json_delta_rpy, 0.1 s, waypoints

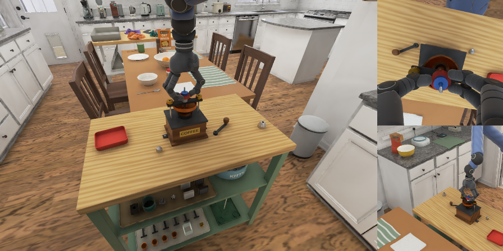R 761 -20 188, -1 0 -100, -40 92 0, 31, tips 0 -28 158, 15 24 160, -15 26 160. Base. Head -3 38. Camera 141 -7 526, 79 -3 -62, -4 -100 0

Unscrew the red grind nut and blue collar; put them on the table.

{"arm": {"position": {"x": 1.8, "y": 1.0, "z": 0.7}, "rotation": {"roll": 0.4, "pitch": -0.2, "yaw": 37.7}, "grip": 0.11, "thumb": {"thumb_x": 0.0, "thumb_y": 17.0, "thumb_z": -8.1}, "index": {"index_x": 0.0, "index_y": -12.9, "index_z": -6.2}, "middle": {"middle_x": 0.0, "middle_y": -15.6, "middle_z": -6.1}}, "base": {"forward": 0.0, "left": -0.3, "turn_left": 0.0}, "head": {"pan": 0.1, "tilt": 0.0}}
